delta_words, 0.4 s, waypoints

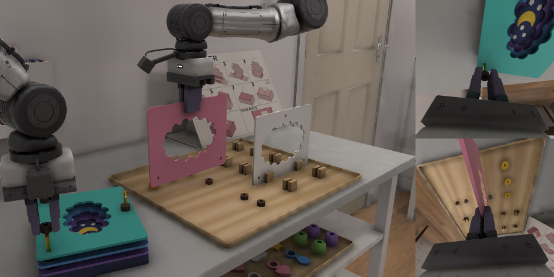R -37 192 862, 0 100 0, -68 0 74, 4. L -242 298 549, 0 100 0, 92 0 38, 16. Base. Camera 400, 0 29 96, 100 0 0

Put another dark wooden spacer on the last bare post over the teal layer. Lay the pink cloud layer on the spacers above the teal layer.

R right 1 close 4 L right 1 down 29 tipaway 0 open 15 B500500500
